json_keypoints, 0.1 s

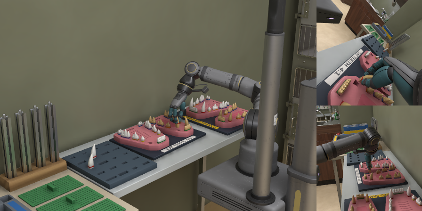R 485 -46 881, 0 0 -100, -1 100 0, 8, tips 13 29 105, 17 49 106, 3 49 106. Base. Camera -744 1271 1605, 67 -66 -34, -70 -71 0
{"arm": {"points": [484.4, -46.2, 1001.3, 485.0, -60.0, 881.3, 484.7, -32.3, 881.3], "thumb": [12.9, 28.7, 105.2], "index": [17.4, 49.3, 106.0], "middle": [3.0, 48.8, 105.5]}, "base": [0.0, 0.0, 0.000]}

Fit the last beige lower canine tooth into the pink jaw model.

{"arm": {"points": [482.4, -52.8, 994.3, 482.5, -63.1, 874.4, 481.6, -43.1, 874.3], "thumb": [12.9, 35.7, 103.2], "index": [17.4, 44.3, 104.0], "middle": [3.3, 46.8, 104.7]}, "base": [-0.1, 0.0, 0.000]}
